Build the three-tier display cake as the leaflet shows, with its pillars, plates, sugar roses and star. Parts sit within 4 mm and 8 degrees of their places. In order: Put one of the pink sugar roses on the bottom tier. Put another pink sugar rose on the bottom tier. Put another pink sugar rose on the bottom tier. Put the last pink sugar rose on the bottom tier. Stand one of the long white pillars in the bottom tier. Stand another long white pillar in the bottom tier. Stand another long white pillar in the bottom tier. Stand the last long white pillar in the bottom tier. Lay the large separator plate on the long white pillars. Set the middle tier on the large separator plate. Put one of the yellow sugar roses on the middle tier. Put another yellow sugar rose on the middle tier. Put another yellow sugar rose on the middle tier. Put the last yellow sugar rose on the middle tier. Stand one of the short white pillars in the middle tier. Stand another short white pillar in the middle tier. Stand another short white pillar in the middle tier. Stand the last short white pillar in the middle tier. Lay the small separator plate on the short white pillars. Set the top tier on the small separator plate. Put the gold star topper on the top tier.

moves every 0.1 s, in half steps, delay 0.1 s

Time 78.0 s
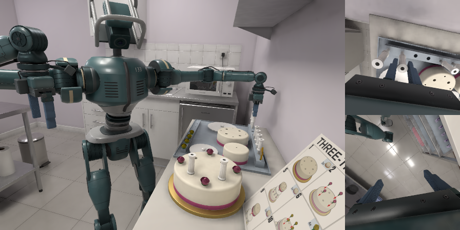C517 R410550377500600500575500434110e341522383 L623583516500600500470500404024e554530544

hold
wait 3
L500478500
L500456500
L500440500
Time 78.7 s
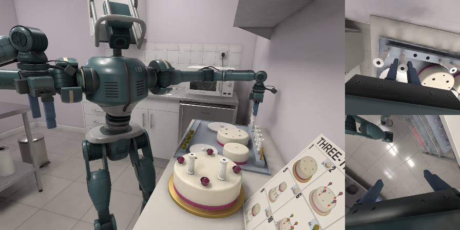C517 R410550377500600500575500434110e341522383 L624580516500600500470500404023e554530544

L497436497
L480438477
L459446454
L444462437
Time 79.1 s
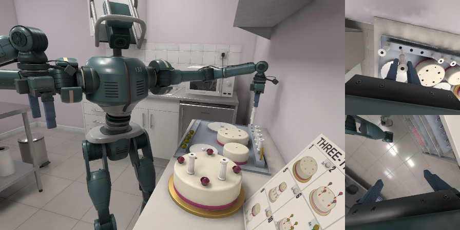C517 R410550377500600500575500434110e341522383 L621567512500600500471500404023e555529543

L433478424500498500500
L428488418
L427488416
L427488416
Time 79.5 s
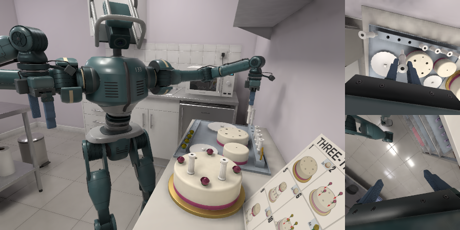C517 R410550377500600500575500434110e341522383 L607562497501600501472501404023e554529545

L427490416
L427490416
L427488416499498502500
L428488418
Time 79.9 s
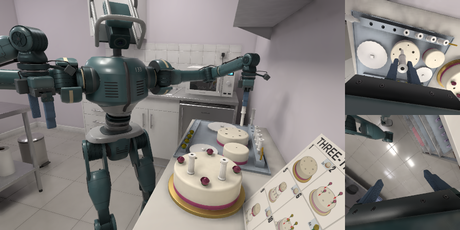C517 R410550377500600500575500434110e341522383 L592560479501600501472501404023e556529542

L427488416
L429488416e522490446
L428488418e522486442
L428488418e521486437
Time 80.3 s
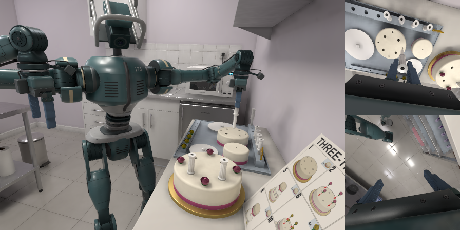C517 R410550376500600500575500434110e341522383 L576557461500600501473501404023e561528532

L427488416e520486425
L429488416
L429488416500498500500
L428488418
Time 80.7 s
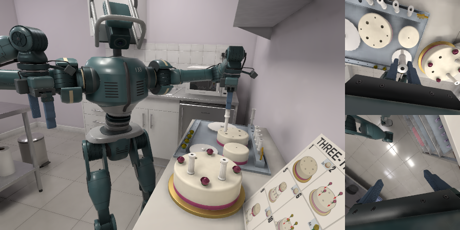C517 R410550376500600500575500434110e341522383 L561555444500600501473501404023e565525516

L427488416e502472411
L430488419e494464415
L430488419e488466413
L428490418e481462415
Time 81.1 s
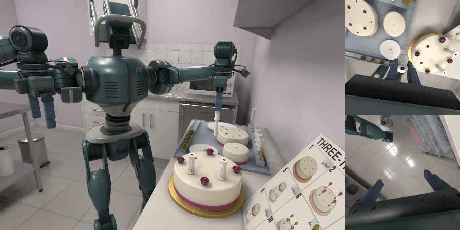C517 R410550376500600500575500434110e341522383 L547552428500600501473501404023e565519497

L426494418499498502500e474464411
L430504419e472480412
L434518422e470492418
L452536444498500499500e478506441
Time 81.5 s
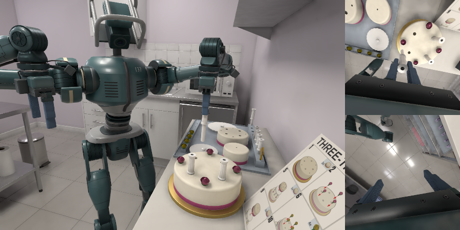C517 R410550377500600500575500434110e341522383 L530552409500600501474501403023e560513478

L474542469
L491530489
L499512498
hold
